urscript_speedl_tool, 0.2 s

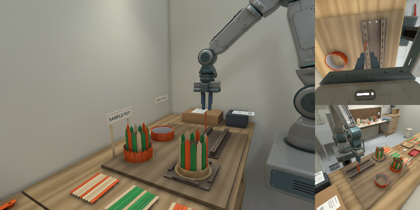R 220 197 819, 0 100 0, 85 0 -52, 18. Camera 363, -1 21 98, 100 4 0

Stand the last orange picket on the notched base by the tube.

speedl(in_tool([0.051, -0.017, 0.094, 0.00, 0.00, 0.00]), a=5)
rq_move(214)
